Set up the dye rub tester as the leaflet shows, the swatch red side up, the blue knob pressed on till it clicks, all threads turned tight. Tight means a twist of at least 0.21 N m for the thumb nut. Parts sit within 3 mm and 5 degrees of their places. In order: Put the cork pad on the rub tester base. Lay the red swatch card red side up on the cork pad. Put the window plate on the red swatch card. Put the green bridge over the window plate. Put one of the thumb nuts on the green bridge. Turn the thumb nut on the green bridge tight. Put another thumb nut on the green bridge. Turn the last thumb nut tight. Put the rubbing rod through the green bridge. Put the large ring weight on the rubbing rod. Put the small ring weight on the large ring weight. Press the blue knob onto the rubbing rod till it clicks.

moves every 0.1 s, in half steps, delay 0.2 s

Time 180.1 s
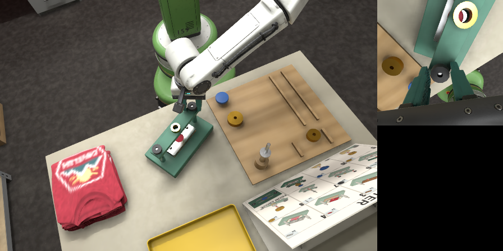C563 R480686360500600500400500499036e548587385

R500500500500394500500
R498498501500394500500
R500498500500394500500e504526511
R500500500502394499500
R500500500500394500500
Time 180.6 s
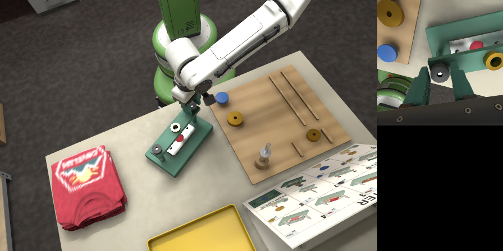C563 R480685360500600500446500416036e551594388

R500500500499394498500e505530513
R500500500499394498500
R500500500500394500500e504530516
R499500503500394500500
R500498500500394500500
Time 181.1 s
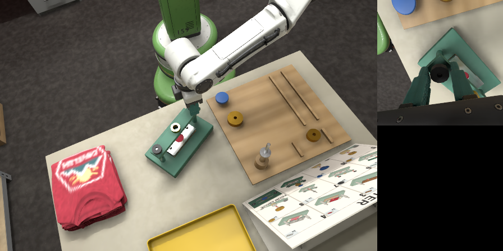C563 R480686360500600500532500405036e552603392

R500500500500394500500e501538519
R500500500500394500500
R498500501500394500500
R500500500500394500500e495540521
R500500500500394500500
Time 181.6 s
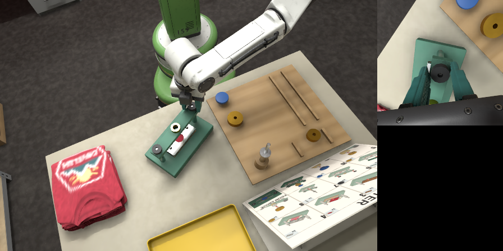C563 R480686360500600500599500485036e553613397

R500498500500394500500e491542522
R501500502500394500500
R500500500500394500500e487544524
R500500500500394500500
R500498500500394500500
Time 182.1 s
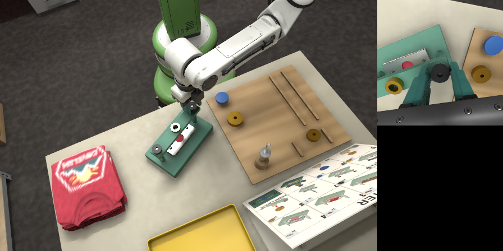C563 R480686360500600500566500575036e550625404

R498500501500402500500e479542523
R498500501500438500500
hold
hold
hold
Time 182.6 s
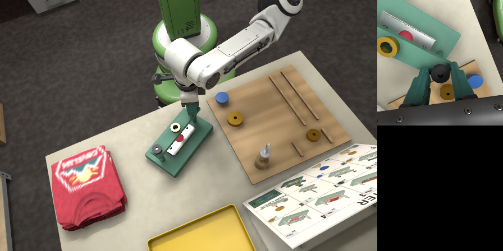C563 R480686360500600500495500600036e546635410

R500500500500500500484
hold
hold
hold
hold
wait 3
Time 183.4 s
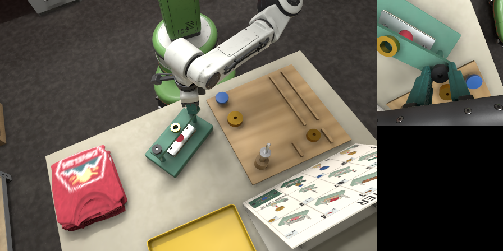C563 R480686360500600500495500600029e546636410

R500498500500524500500
R500498500500566500500
R500498500499596498500e522452473
R500498500499606498500
R500498500500606500500
R500498500500606500500e516450473
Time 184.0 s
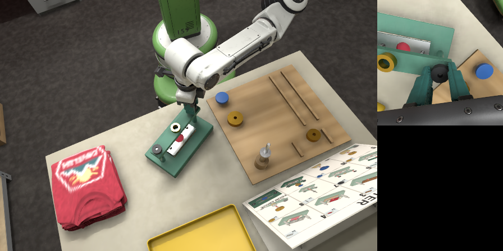C563 R480686360500600500536500593029e548630407

R500498500500606500500
R500498500500606500500
R500498500500606500500e508454476
R500498500500608500500
R500500500500608500500e502458478
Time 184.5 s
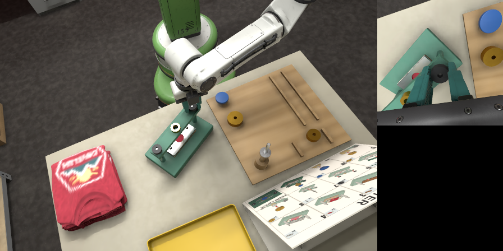C563 R480686360500600500598500520029e552618400

R500500500498606501500
R500500500500606500500e501460480
R500500500500606500500
R498500501500606500500e498464482
R498500501500606500500
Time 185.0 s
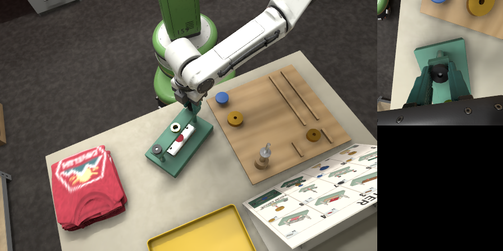C563 R480686360500600500570500428029e553606394

R498500501500606500500e496464482
R500500500500606500500
R500500500500608500500
R498500501500608500500e493472486
R498500501500606500500
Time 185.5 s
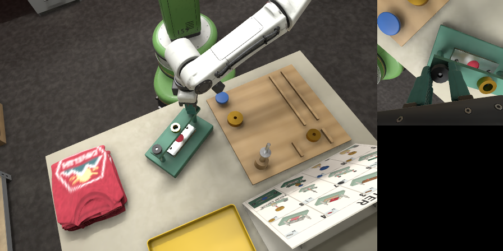C563 R480686360500600500488500401029e551597389

R498500501500606500500e493468486
R499500503500606500500
R499500503500606500500
R499500503500606500500
R499500503500608500500e490478489
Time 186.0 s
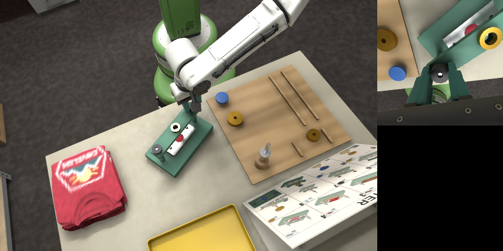C563 R480686360500600500406500466029e549590385

R499500503500584500500
R501500502500540500500
hold
hold
R499500503500500500510
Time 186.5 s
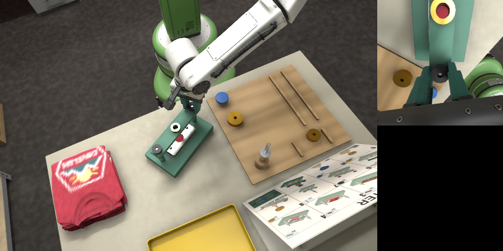C563 R480686360500600500409500542029e547585383

R499500503500500500507
hold
R500498500
R502498499500492500500
R502500499500454500500
R500500500500416500500e507512506
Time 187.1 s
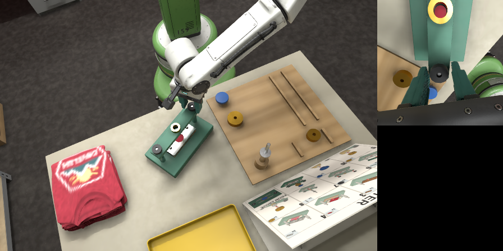C563 R480686360500600500409500542039e547585383

R498498501500398500500
R500498500500394500500
R500500500500394500500e509526512
R500500500500394500500
R500500500500394500500e506522511
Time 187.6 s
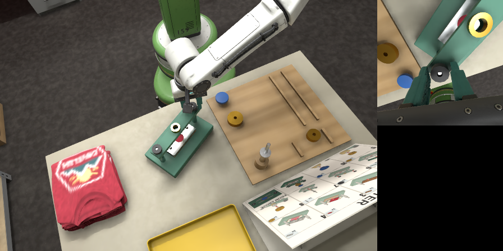C563 R480686360500600500404500472036e549590386

R500500500500394500500
R500500500500394500500
R500500500500394500500e505530513
R500498500502394499500
R500498500500392500500
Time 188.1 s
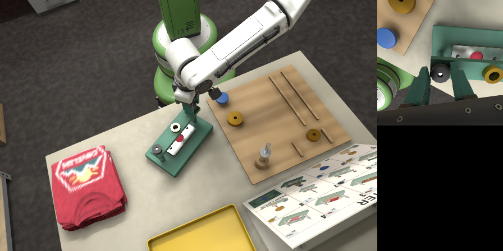C563 R480686360500600500472500404036e552597389

R500500500500392500500e504532516
R498500501500394500500
R500500500500394500500
R501500502500394500500e498536518
R500500500502394499500
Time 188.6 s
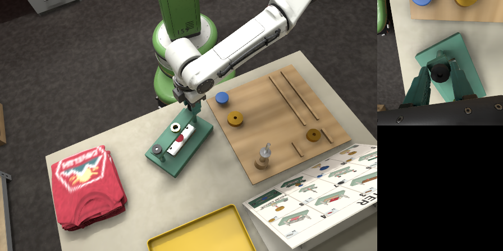C563 R480686360500600500566500425036e553606394

R500500500502394499500
R500500500499394498500e497540520
R498498501499394498500
R500500500500394500500
R500500500500394500500e492544524
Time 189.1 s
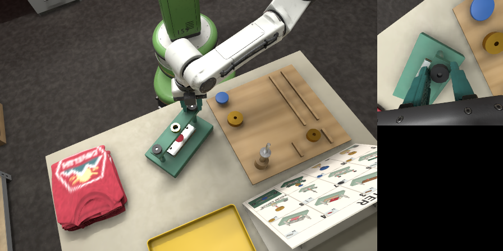C563 R480686360500600500599500514036e552616399

R500500500500394500500
R500498500500394500500e486544524
R500500500500394500500
R498500501499402498500
R498500501499438498500e486526514
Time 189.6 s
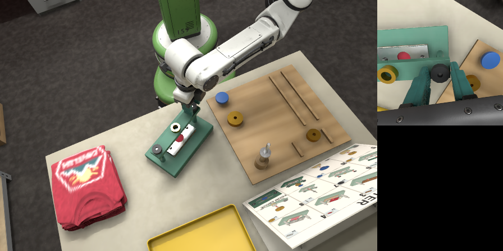C563 R480686360500600500541500591036e549629406

hold
hold
R500500500500500500500
R500498500500500500484
hold
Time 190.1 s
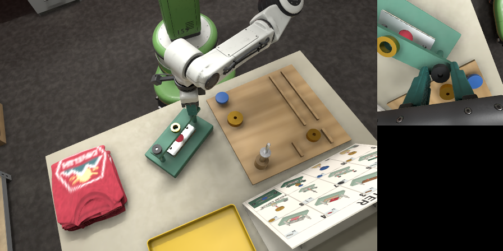C563 R480686360500600500495500600036e546635409

hold
hold
hold
R500500500
R500500500500508500500
R500500500500544500500
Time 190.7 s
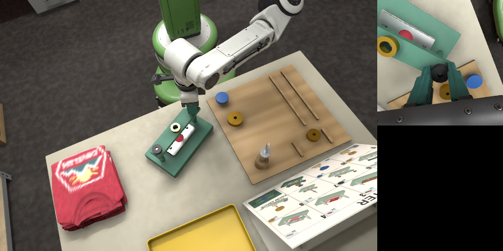C563 R480686360500600500495500600028e546635409

R500500500500584500500e520460478
R500500500500602500500
R500500500500606500500e517450472
R500500500500608500500
R500500500500608500500e512452474
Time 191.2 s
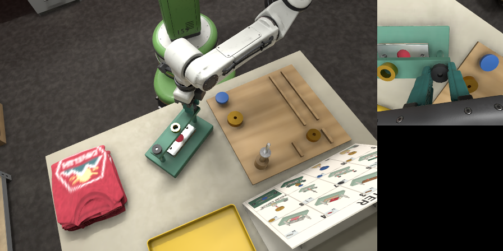C563 R480686360500600500545500589028e549628405

R500500500500606500500
R500500500500606500500e508454476
R500500500500606500500
R500500500498606501500
R500500500498606501500e501458478
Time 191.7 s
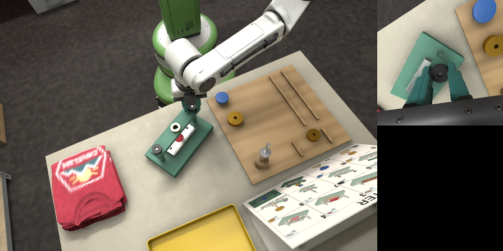C563 R480686360500600500600500500028e552615399

R500500500500606500500
R500500500500606500500
R500500500500608500500e498464482
R500500500500608500500
R500500500500606500500e493464481
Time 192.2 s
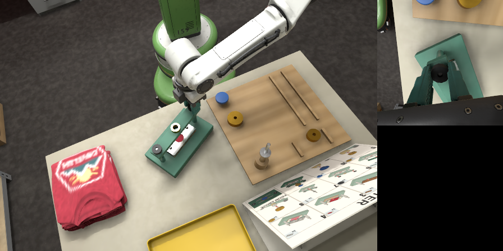C563 R480686360500600500554500416028e553605393

R500500500500606500500
R500500500500606500500
R500500500500606500500e492468484
R500500500500608500500
R500500500500608500500
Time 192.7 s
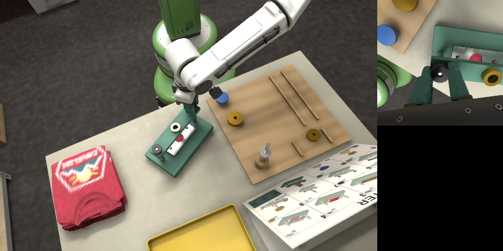C563 R480686360500600500458500409028e551596389

R500500500500606500500e491478488
R500500500500606500500
R500500500500606500500e494474489
R500500500500606500500
R500500500500600500500e492478490
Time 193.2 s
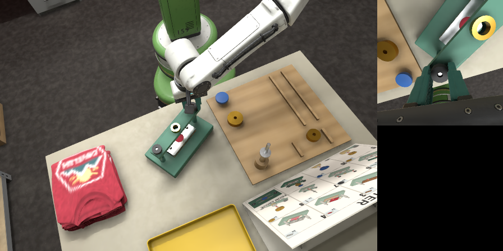C563 R480686360500600500401500486028e549589385

R500500500500562500500
R500500500500522500500
hold
hold
R500500500500500500510
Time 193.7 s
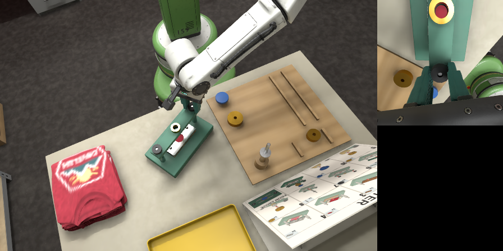C563 R480686360501600500409500543028e547585383

R500500500500500500508
hold
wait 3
R498500501501492502500
R498500501500456500500
R501500502500416500500e507510506
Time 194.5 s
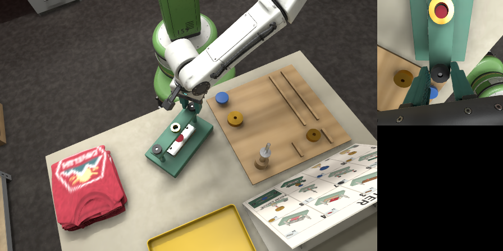C563 R480686360501600500410500543036e547585383

R501500502498398501500
R500498500500394500500
R498498501500394500500
R500500500500394500500e509522512
R500500500500392500500
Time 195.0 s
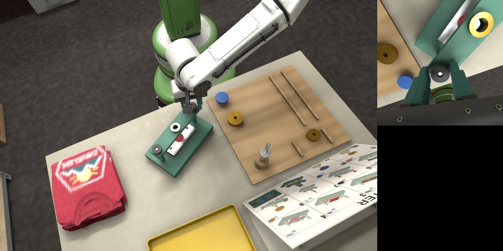C563 R480686360500600500404500472036e549589385

R500500500500392500500
R500500500500394500500e504526511
R500498500502394499500
R500498500501394497500
R500500500499394498500
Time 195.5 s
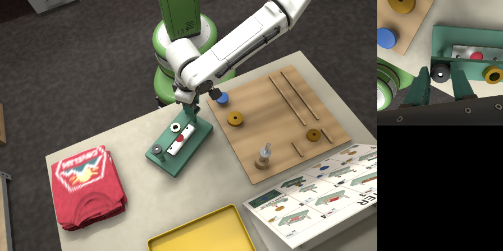C563 R480686360499600500472500404036e551596389

R498500501500394500500e504532516
R498500501500394500500
R500500500500394500500
R500500500500394500500e502536518
R501500502500394500500
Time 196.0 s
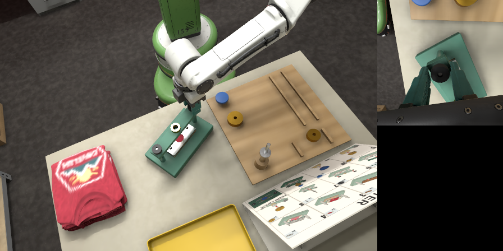C563 R480686360500600500565500424036e552605393

R500500500500394500500
R500498500500392500500e495538521
R500500500500392500500
R500500500499394498500
R500500500500394500500e491542521
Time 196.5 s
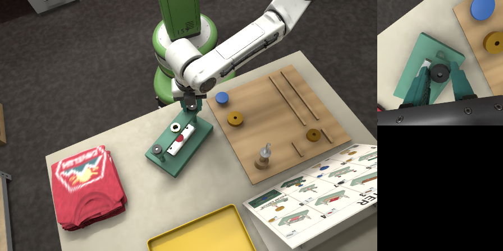C563 R480686360500600500599500514036e552616399

R498500501500394500500
R500500500500394500500
R500498500500394500500e482548526
R500498500500402500500
R498500501500438500500
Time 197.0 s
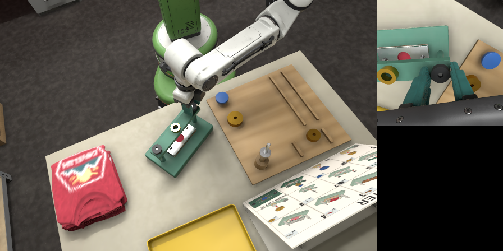C563 R480686360500600500550500586036e549628406

hold
hold
hold
R500500500500500500482
hold
hold
